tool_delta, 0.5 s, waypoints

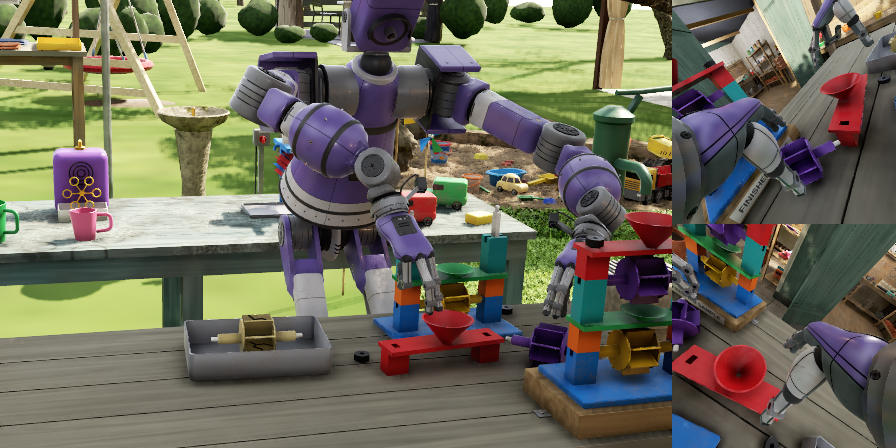R 156 523 1542, 9 100 4, 38 0 -92, 96, tips 15 -13 123, 24 106 124, 6 106 125, -10 40 66. L 412 564 1604, -21 95 -24, 40 31 86, 92, tips 15 7 125, 24 -100 126, 7 -100 126, -10 -40 66. Base. Camera 665, 1 25 97, 100 -4 0

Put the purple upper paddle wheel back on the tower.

Rt500500500i500500500m500500500r500500500 L501500545500500499499t500500500i500500500m500500500r500500500 B500500500
